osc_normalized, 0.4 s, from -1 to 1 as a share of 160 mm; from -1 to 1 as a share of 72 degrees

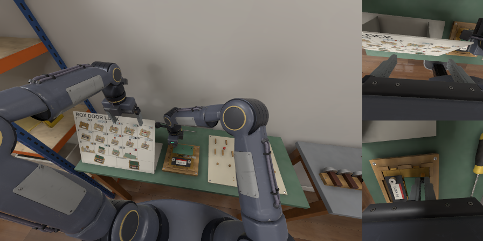R 450 105 937, 0 1 -100, 100 -1 0, 8. L 404 300 1152, 0 0 -100, 0 -100 0, 110. Base. Camera 51 13 1590, 66 10 -74, 14 -99 0

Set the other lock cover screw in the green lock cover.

[0.002, -0.003, -0.004, 0.000, 0.000, 0.000, 0.59, 0.000, 0.000, 0.000, 0.000, 0.000, 0.000, -1.00, 0.000, 0.000, 0.000]
